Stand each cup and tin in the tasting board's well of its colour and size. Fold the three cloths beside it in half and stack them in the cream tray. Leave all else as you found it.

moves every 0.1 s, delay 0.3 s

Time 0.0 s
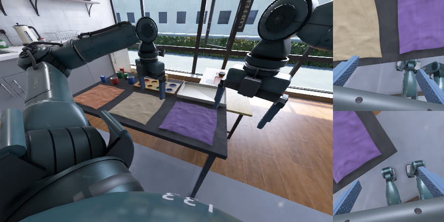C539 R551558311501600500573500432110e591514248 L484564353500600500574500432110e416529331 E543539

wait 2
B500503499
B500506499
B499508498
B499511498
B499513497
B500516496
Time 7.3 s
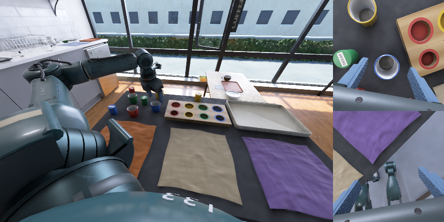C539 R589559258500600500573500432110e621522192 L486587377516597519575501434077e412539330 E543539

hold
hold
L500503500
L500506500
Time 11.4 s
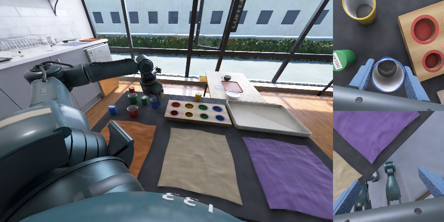C539 R589558258501600500573500432110e621522192 L486590377516597518575500434055e412540329 E543539

L541493499500501500500
L542497498500502500500
L541499499
L541500499501501500500
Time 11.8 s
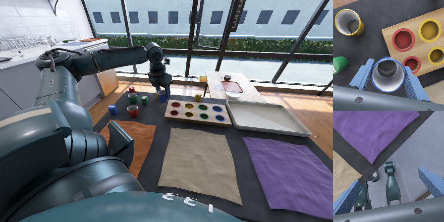C539 R589558258501600500573500432110e621522192 L499581377516597518575500433055e420533335 E543539

L541500499501502500500
L541499499
L541499499500501499500
L541499499500502500500
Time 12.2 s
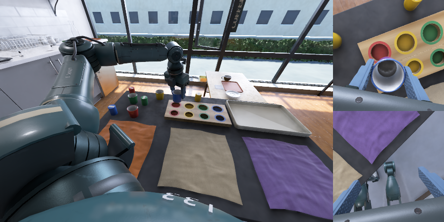C539 R589558258501600500573500432110e621522192 L517580376516597518573501432055e436526341 E543539

L541500498
L541499499
L541499499501501499500
L542500499501502499500
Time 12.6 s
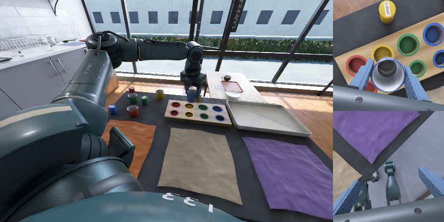C539 R589558258501600500573500432110e621522192 L536580376517597517571501430055e453523344 E543539

L541500499500502500500
L541501499500502500500e542502492
L539508499e541506491
L534515499501501500500e536511491
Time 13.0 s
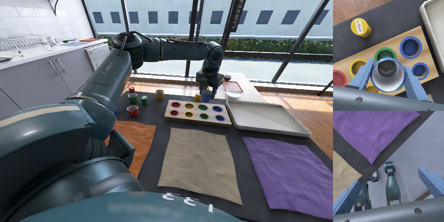C539 R589558258501600500573500432110e621522192 L554580376517597517570501428055e471523344 E543539

L523521499e524514494
L511522500500501499500e511511498
L504517500
L501509500
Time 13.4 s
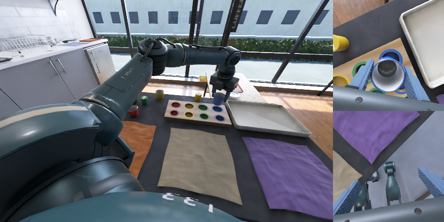C539 R589559258501600500573500432110e621522192 L570585375517597517568501427055e489526341 E543539

L500504500
hold
hold
hold
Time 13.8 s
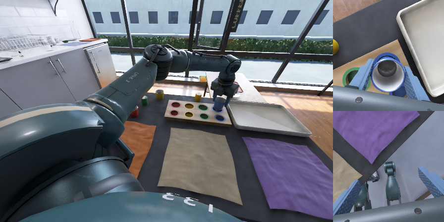C539 R589559258501600500573500432110e621522192 L572591375518597517568500427055e493530340 E543539

L500501500
L500503499
L500504499
L500504500
L500505500
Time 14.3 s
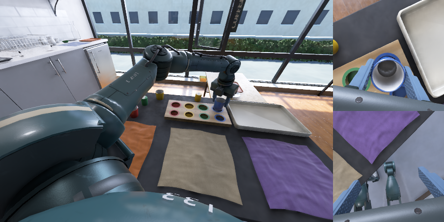C539 R589558258501600500573500432110e621522192 L572592375518597517568500427055e493530340 E543539

L500506500
L500506500
L500505500
L500504500
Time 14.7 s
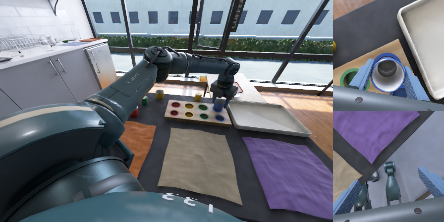C539 R589559258501600500573500432110e621522192 L572594375518597517568500427055e493531340 E543539

L500502500
L500501500
hold
hold
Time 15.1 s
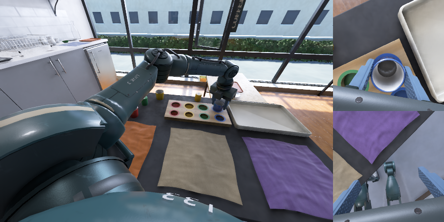C539 R589558258501600500573500432110e621522192 L572596375518597517568500427055e493532341 E543539

L500501500500500500513
hold
hold
hold
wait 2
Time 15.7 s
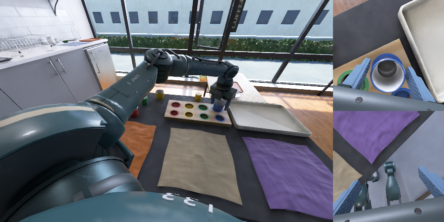C539 R589559258501600500573500432110e621522192 L572597375518597517568500427068e493533341 E543539

L500496500
L500491500
L500484500
L498478500
L488474502
L477475505500499500500
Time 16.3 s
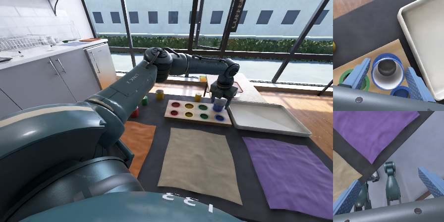C539 R589559258501600500573500432110e621522192 L572594375518597517568500427068e493532341 E543539

L467483507e468487508
L461493507e462489508
L458498508
L458500508500499501500
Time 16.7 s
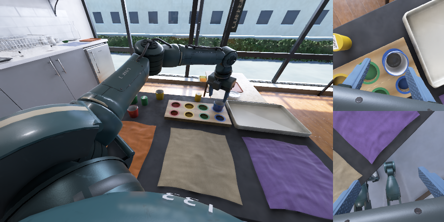C539 R589559258501600500573500432110e621522192 L565583377518597517569500427068e487527342 E543539

L459500508
L459500508
L459500508
L459501508499499500503
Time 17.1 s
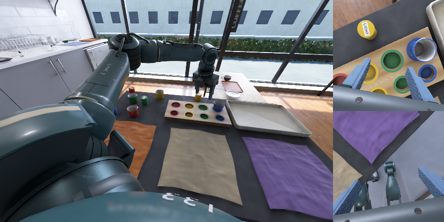C539 R589559258501600500573500432110e621522192 L547582380518597518569501428068e469524345 E543539

L459501507e464504496
L459500507e465503494
L459500508e467505493
L459500509500499500504
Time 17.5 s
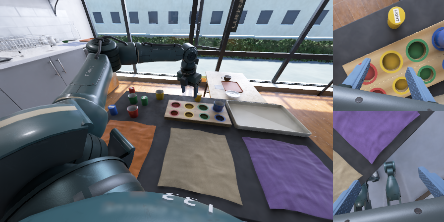C539 R589559258500600500573500432110e621522192 L528582383518597517570500428068e452526345 E543539

L459500508
L459500508
L459500508
L459500508
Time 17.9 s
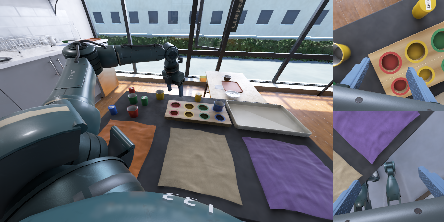C539 R589559258500600500573500432110e621522192 L510582387518597518570500429072e436528342 E543539

L459501508
L459501508500499501500
L458501508
L458500508
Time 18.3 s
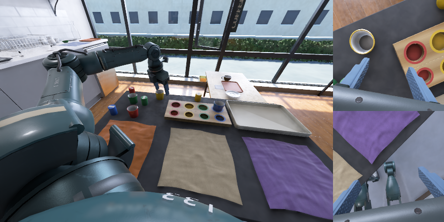C539 R589558258501600500573500432110e621522192 L491582390518597518570500429072e423534337 E543539

L459500508
L459501509
L459502508500499500500
L460505508
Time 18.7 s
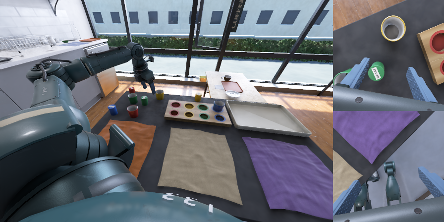C539 R589558258501600500573500432110e621522192 L473583393517597518571500429072e413540331 E543539

L468508506
L476510504
L484508503500499501500
L491505502
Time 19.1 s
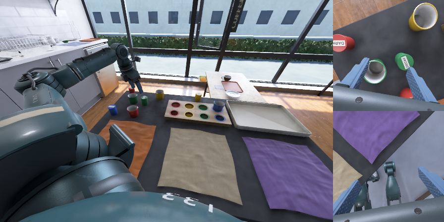C539 R589558258501600500573500432110e621522192 L455584397518597518571500430072e407544325 E543539

L496503501
hold
hold
hold
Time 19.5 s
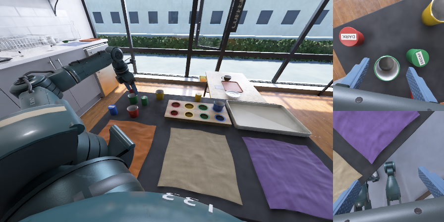C539 R589559258501600500573500432110e621522192 L449587398517597518572500430072e405546323 E543539

L501510500
L501521500
L500525500
L500522499
L500514499
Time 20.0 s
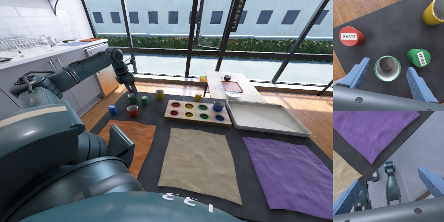C539 R589559258501600500573500432110e621522192 L449589398517597518572500430072e405546323 E543539

hold
hold
hold
L500499500500500499497
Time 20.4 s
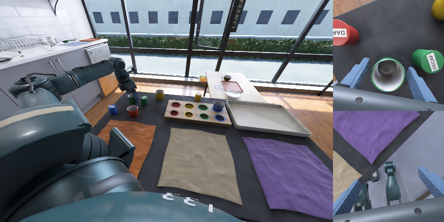C539 R589558258501600500573500432110e621522192 L449598397517597518572500431072e404547322 E543539

hold
L500500500500500500497
hold
L500500500500500500497
hold
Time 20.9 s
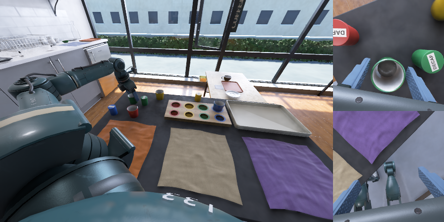C539 R589559258501600500573500432110e621522192 L449598397518597518572500431069e404547322 E543539

L500500500500500500497
hold
L500500500500500500497
hold
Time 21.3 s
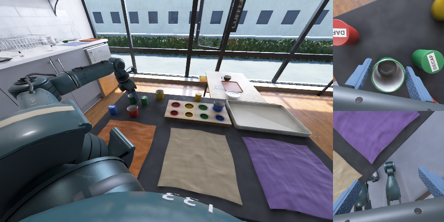C539 R589559258501600500573500432110e621522192 L449598398517597518572500431063e404547322 E543539

L500500500500500500497
hold
L500500500500500500497
hold
hold
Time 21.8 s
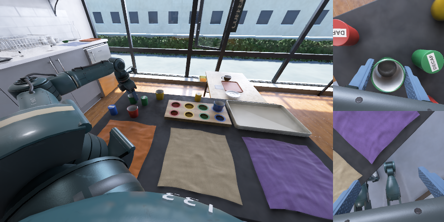C539 R589559258501600500573500432110e621522192 L449598398517597518572500431055e404547322 E543539

hold
L500497500
L500492500
L501484500
L502476500
L507470499
L514469498500501500500
L526476495
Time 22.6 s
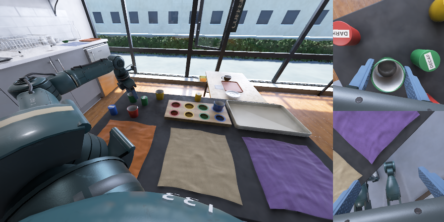C539 R589558258501600500573500432110e621522192 L449595397517597518572500431055e404547322 E543539

L536485493500501500500
L540493492500501500500
L541498492500501500500
L541500492500501500500
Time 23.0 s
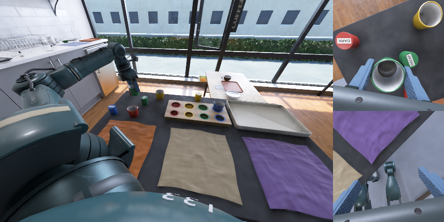C539 R589558258501600500573500432110e621522192 L456582396518597518571500430055e407544325 E543539

L541500492500501500500
L540499492
L540499492500501500500e521487513
L541499492
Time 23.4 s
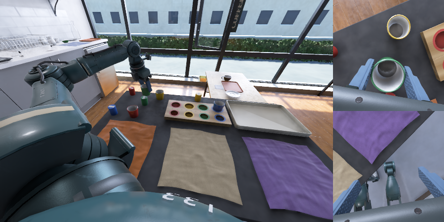C539 R589559258501600500573500432110e621522192 L474581393517597518570500429055e413541330 E543539

L541499492500501499500
L540500492
L541500492500501500500
L541499492500501500500
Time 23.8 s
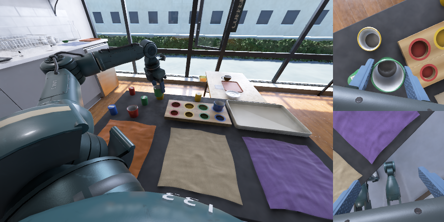C539 R589558258501600500573500432110e621522192 L492580390517597518569501428055e422535336 E543539

L540500492500501500500
L541500492e531490508
L541500492500501499500
L540499492
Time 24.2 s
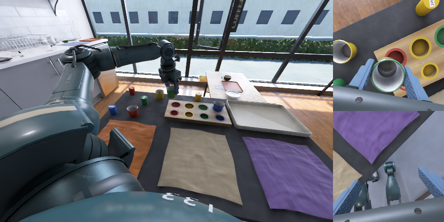C539 R589558258501600500573500432110e621522192 L510580386517597517568501427055e435532342 E543539

L541499492500501500500
L541500492
L540501492500501500500
L538507493500502500500e535498499
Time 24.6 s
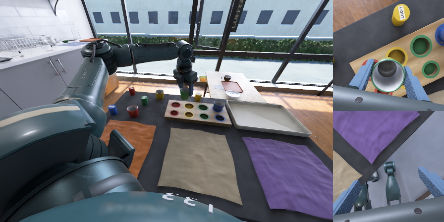C539 R589558258501600500573500432110e621522192 L528580383518597517568500426055e449528345 E543539

L535514494
L524519496
L512521497
L504517499
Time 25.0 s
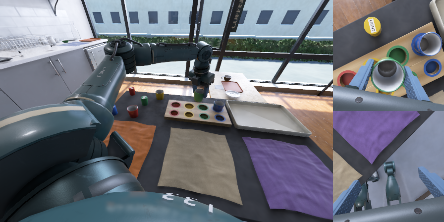C539 R589558258501600500573500432110e621522192 L546581380518597516566500425055e466527346 E543539

L501510500
L500504500
hold
hold
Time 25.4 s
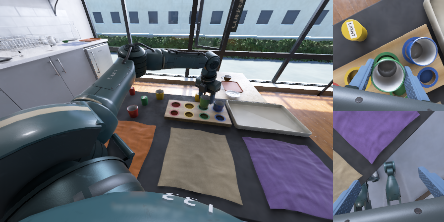C539 R589558258501600500573500432110e621522192 L553590378518597516566500425055e473531346 E543539

hold
L499501500
L499503501
L500505501
L500505500
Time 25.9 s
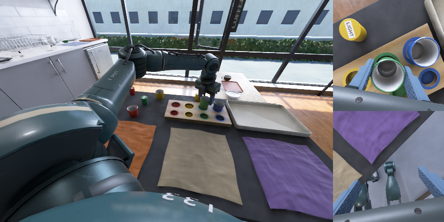C539 R589558258501600500573500432110e621522192 L553591378518597516566500425055e473531346 E543539

L500505500
L500506500
L500505500
L500504500
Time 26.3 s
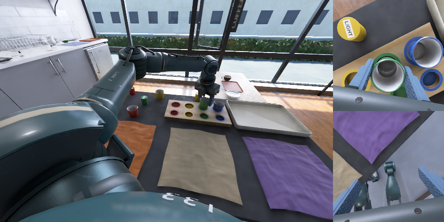C539 R589558258501600500573500432110e621522192 L553593378518597516566500425055e473532346 E543539

L500503500
L500503500
hold
hold
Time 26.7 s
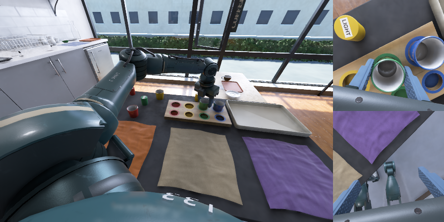C539 R589558258501600500573500432110e621522192 L553595379518597516566500425055e473533346 E543539

L500500500500501500513
hold
hold
hold
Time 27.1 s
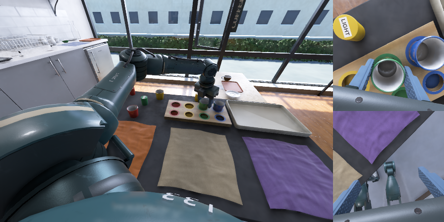C539 R589558258501600500573500432110e621522192 L553596379518597516566500425055e473534346 E543539

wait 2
L500497500
L500492500
L500483500e500491499
L498477501e497487498
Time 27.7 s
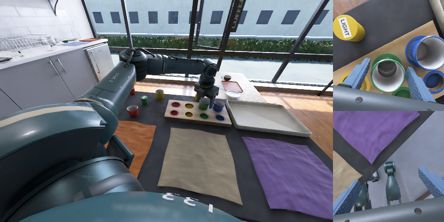C539 R589558258501600500573500432110e621522192 L553596379518597516565500424068e473534346 E543539

L488475506500498500500
L477477512500497500500
R500499500 L468484516500496500500
L464493518500496500500
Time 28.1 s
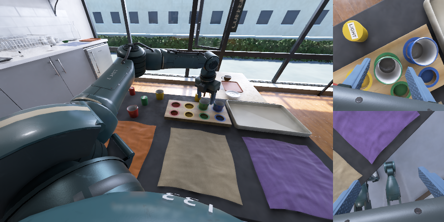C539 R589558258501600500573500432110e621522192 L552588379518597516565500424068e472530346 E543539

L462499519500495500500
L462500519500495500503e472501499
L462500519500496500500e472500497
L461500519500496500503
